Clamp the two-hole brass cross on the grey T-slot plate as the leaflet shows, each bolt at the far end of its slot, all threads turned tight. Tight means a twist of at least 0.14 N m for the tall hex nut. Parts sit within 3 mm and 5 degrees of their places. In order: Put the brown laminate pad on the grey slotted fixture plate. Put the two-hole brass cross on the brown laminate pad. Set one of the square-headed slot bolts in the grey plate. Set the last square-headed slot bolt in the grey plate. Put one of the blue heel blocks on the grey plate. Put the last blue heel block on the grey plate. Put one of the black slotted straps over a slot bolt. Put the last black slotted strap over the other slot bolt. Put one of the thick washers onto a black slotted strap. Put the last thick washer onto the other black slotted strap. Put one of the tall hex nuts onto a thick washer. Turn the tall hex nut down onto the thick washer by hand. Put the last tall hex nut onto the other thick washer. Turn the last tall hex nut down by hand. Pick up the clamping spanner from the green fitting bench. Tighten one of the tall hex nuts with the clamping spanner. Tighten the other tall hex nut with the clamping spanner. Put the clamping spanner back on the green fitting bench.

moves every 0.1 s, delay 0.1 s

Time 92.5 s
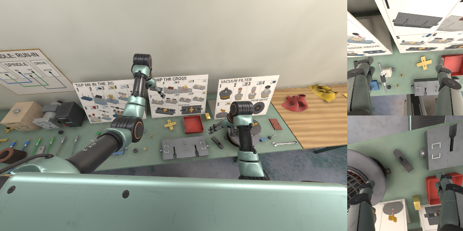C557 R575662325500600500400500504126t500425646i512574647m488574647e575627249 L465638376500600500600500496126t500575645i512426647m488426647e456601299

R500499499 L499499499
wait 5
R499499499 L500499498
hold
hold
Rt500501500i500499500m500499500 L499499498
R500497499t500509500i500491500m500491500 L495500492
R500495499501500500500t500512500i500488500m500488500 L491502485501500500500
R500493499502500500500t500511499i500489499m500489499 L488504478506500499500
R501491498502500500500t500508499i500490499m500490499 L484505472510500499500
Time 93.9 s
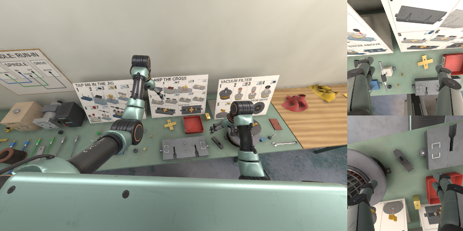C557 R575661325500600500400500504115t500433646i512565647m488565647e575627248 L463639373500600500600500496126t500575645i512426647m488426647e455604296

R501489498503500500500t500506500i500489500m500489500 L479506464511500500500
R501487499505500500500t500506500i500488500m500488500 L476508457510500500500
R501486499506500500500t500506500i500488500m500488500 L474509455507500500500
R502484499506500500500t500507500i500490500m500490500 L474509456504500500500
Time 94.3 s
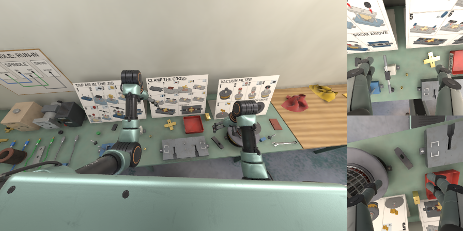C557 R575657325500600506400500504092t500443646i512551647m488551647e578626247 L455642358501599516600500496126t500575645i512426647m488426647e452620277

R502482500506501500500t500508500i500495500m500495500 L474509456503500500500
R502481500506501501500t500509500i500496500m500496500 L474509457
R503479500506500501500t500505500i500499500m500499500 L473509456498500500500
R505477500506500501500t500503500i500494500m500494500 L474509456496500499500
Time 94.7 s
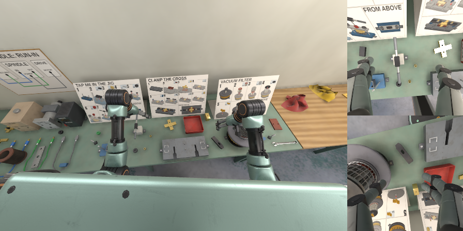C557 R576649326499599515400499505074t500452646i512543647m488543647e584625245 L443646339501598522600500496126t500575645i512426647m488426647e439628257

R507477501506500501500t500500499i500499500m500499500 L474509457495500499500
R510478502505501501500t500504500 L474509457494500499500
R513480504503501501500t500503500 L477508461490500500500
R516483506502501501500 L479507464488500501500
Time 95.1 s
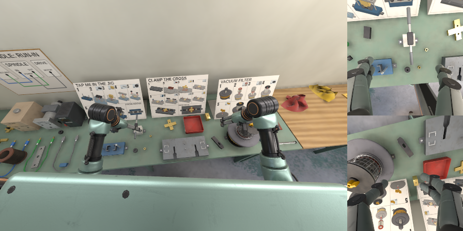C557 R580640327499597523400497505068t500455645i512540647m488540647e595620245 L432650321502599515600499496126t500575645i512426647m488426647e414625241

R520487508500501501500 L479509462490500501500
R521491508498501500500 L479512459493500501500
R522492507497502500500 L479516455496502501500
R521495506497502500500 L482519455499504500500
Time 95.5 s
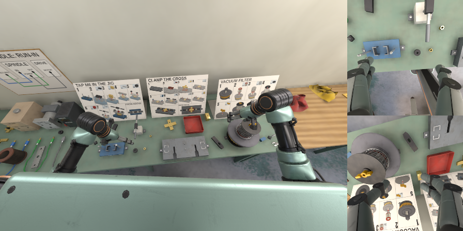C557 R588634330498597523400496507066t500457645i512541647m488541647e607613248 L422655303500600501600500496126t500575645i512426647m488426647e391613231

R521496507497501499500 L487522455500509499500
R520497507497501499500 L492524457500515499500
R519498507497502500500 L496526460500517500500
R518498507497502500500 L499529462500517500500
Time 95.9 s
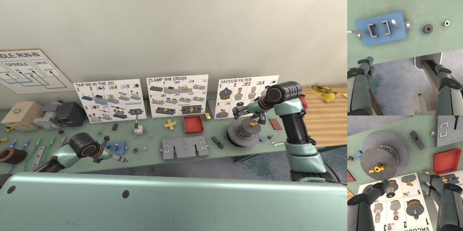C557 R597632334499598518400497509066t500457645i512541647m488541647e612608253 L416665284500600500598500482126t500575645i512426647m488426647e372587222

R516498505497501499500 L501530462500517500500
R514497503498501499500 L502530462500518500500
R511497502 L503530464500517500500
R509498503499501499500 L503530466500516500500
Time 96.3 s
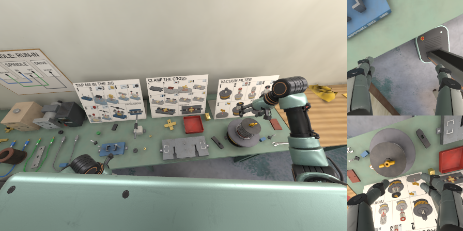C557 R604632336500599514401498512066t500457645i512541647m488541647e613605256 L416678267500600500590500457126t500575645i512426647m488426647e379587205

R508499503 L503528468500516500500
R506499503499500500500 L502524473500514500500
R505499501 L502517481500510500500
R503499500 L501510488500506500500
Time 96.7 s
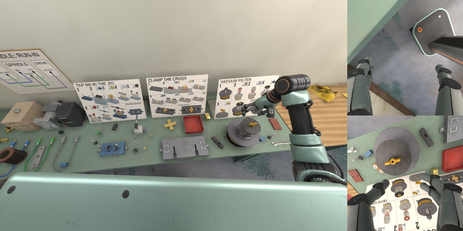C557 R608632338500599512401499512066t500457645i512541647m488541647e613605258 L417691254500600500577500437126t500575645i512426647m488426647e392591191

L500504494
hold
hold
hold
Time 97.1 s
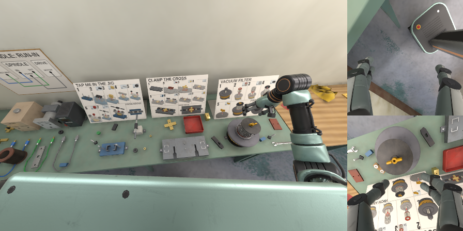C557 R609631338500599512401499512066t500457645i512541647m488541647e613604258 L417694251500600500574500433126t500575645i512426647m488426647e396591188

L500500499
hold
R500498498
hold
R499499499
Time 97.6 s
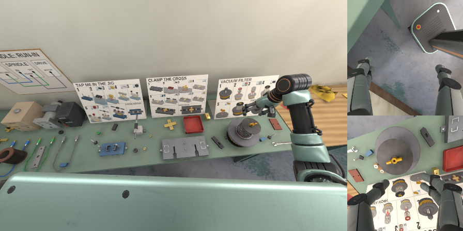C557 R609631338500599512401499512066t500457645i512541647m488541647e614604258 L417694251500600500574500433126t500575645i512426647m488426647e396591188

hold
hold
B500497501
B500489503
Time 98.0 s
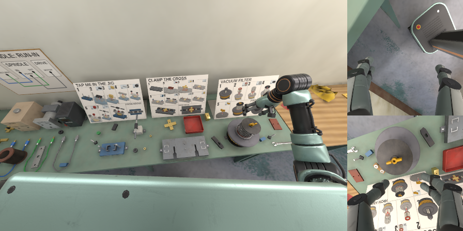C557 R609631338500599512401499512066t500457645i512541647m488541647e613604258 L418694251500600500574500433126t500575645i512426647m488426647e396591188

B501478505
B501467508
B501457510
B502449512
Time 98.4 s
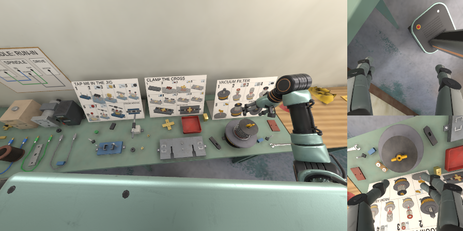C557 R610631338501599512401499512066t500457645i512541646m488541646e616604258 L419694251501600500574499433126t500575645i512426647m488426647e398591188

B502441514
L501499500 B502438516
B503436516
B503437516
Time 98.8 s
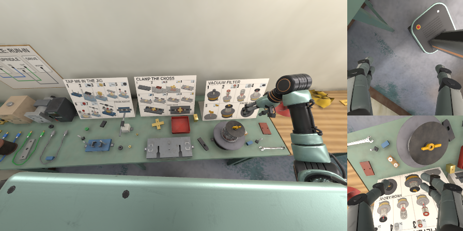C557 R609631338500599512401499512066t500457645i512541647m488541646e614604258 L418694251500600500574500433126t500575645i512426647m488426647e396591188

B502437516
B502441514
B502448512
B502456511
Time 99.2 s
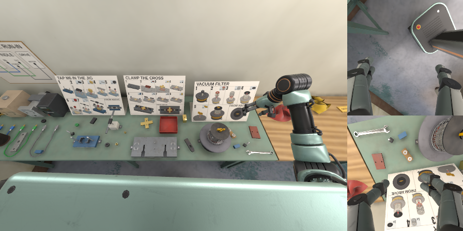C557 R608632338500599512401499512066t500457645i512541647m488541647e613604258 L417694251500600500574500433126t500575645i512426647m488426647e395591188

B501466509
B500477506
B500487503
hold
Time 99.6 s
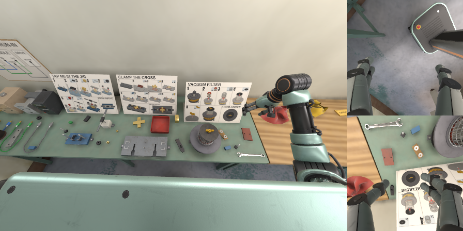C557 R608632338500599512401498512066t500457645i512541647m488541647e611604258 L416693251500600500574500433126t500575645i512426647m488426647e394591188

hold
hold
hold
hold
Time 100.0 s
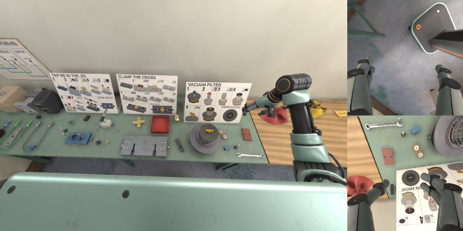C557 R609631338500599512401499512066t500457645i512541647m488541647e614604258 L418694251500600500574500433126t500575645i512426647m488426647e396591188

R505508499
R508517499499500500500
R512528499498500500500
R517538500497500500500
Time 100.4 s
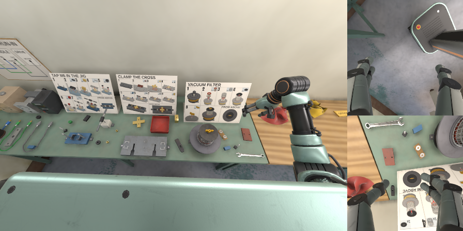C557 R610635338500599511401499512066t500457645i512541646m488541647e613605257 L417694251500600500574500433126t500575645i512426647m488426647e395591188

R522549499497500500500
R525555499497500500500
R526557499496500500500
R524553500497499499500
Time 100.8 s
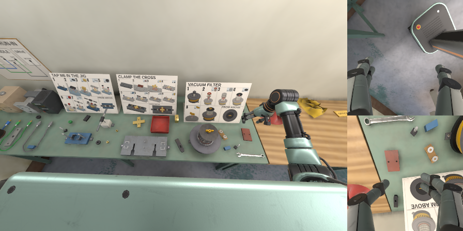C557 R620656338499600506401499512066t500457645i512541646m488541646e610608256 L418694251500600500574500433126t500575645i512426647m488426647e396591188

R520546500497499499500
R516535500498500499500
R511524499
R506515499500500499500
